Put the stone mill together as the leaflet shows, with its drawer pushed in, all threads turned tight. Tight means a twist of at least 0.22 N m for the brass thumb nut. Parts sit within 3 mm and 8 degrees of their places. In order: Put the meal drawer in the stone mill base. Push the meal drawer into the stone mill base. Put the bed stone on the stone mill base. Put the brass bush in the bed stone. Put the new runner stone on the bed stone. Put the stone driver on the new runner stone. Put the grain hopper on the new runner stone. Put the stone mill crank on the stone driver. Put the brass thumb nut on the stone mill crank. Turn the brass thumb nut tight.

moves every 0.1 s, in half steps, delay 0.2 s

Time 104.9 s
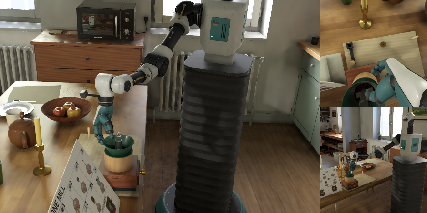C524 R450680564539572442447569549048t515515624i524578625m507578625r490541565l479539559e498627642

R467488550506474513500
R470504546506470513500
R472514543506468513500
R474516542504468514500
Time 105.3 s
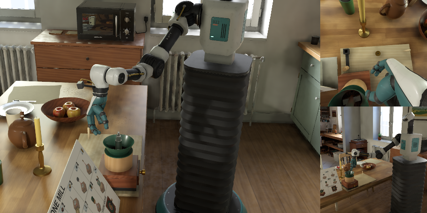C524 R443677575542576451435563543048t515515624i524578625m507578625r490541566l478539559e493631649

R476520541501468513500
R476520541501466513500
R477520540499466514500
R477520540499468514500
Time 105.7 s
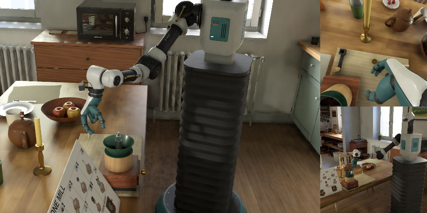C524 R437681584545582464421555526048t515515624i524578625m507578625r490541566l478539559e490635656

R477520540498468513500
R476520538497468514500
R479520539497468514500
R479520539497470514500
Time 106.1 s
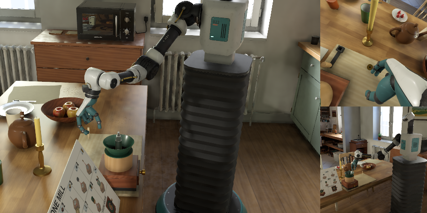C524 R431687593544586475411546504048t515515624i524578625m507578625r490541566l478539559e487639664

R482516532496474509500
R488510523497480507500
R494502513498490504500
hold
